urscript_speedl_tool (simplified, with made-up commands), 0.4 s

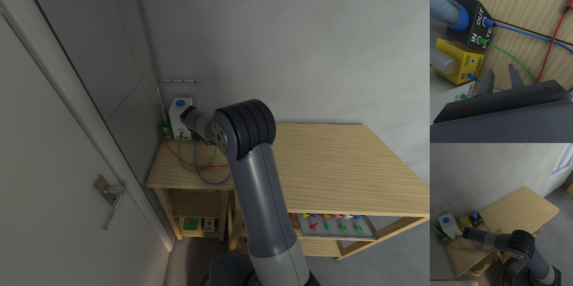R -32 553 595, 24 88 40, 60 19 -78, 34. Base. Camera 658, 0 69 72, 100 0 0

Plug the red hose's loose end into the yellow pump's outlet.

speedl(in_tool([0.142, 0.204, 0.021, -0.60, 0.13, 0.70]), a=5)
rq_move(176)
set_base([0.000, 0.000, 0.000])
